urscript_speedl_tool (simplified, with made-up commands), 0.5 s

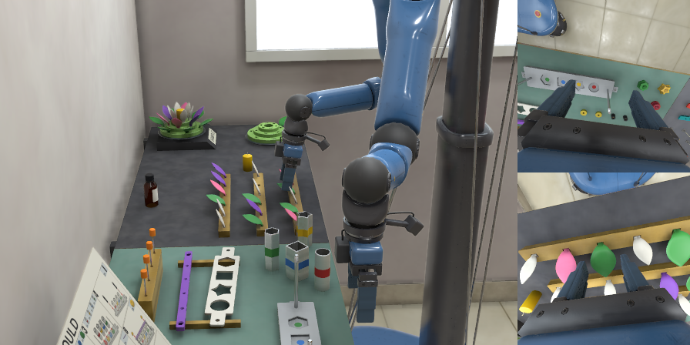R 66 851 1874, -16 99 0, 4 1 -100, 58. L 166 700 1052, 0 100 0, 2 0 -100, 94. Base. Camera 1729, -1 40 92, 100 1 0

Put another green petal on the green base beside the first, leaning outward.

right: speedl(in_tool([0.003, 0.000, 0.022, 0.00, 0.00, 0.01]), a=5)
right: rq_move(115)
left: speedl(in_tool([0.000, 0.000, 0.000, 0.00, 0.00, 0.00]), a=5)
left: rq_move(0)
set_base([0.000, 0.000, 0.000])
